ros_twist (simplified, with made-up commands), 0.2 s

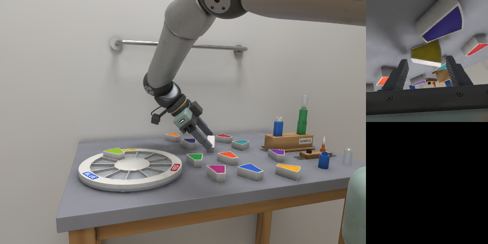R 605 157 820, -10 -67 -73, 87 -41 26, 63. Camera -70 452 1009, 94 -30 -19, -30 -95 2

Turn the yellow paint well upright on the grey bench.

twist: {linear: {x: 0.008, y: -0.001, z: -0.033}, angular: {x: 0.00, y: 0.00, z: 0.00}}
gripper: {position: 0.063}
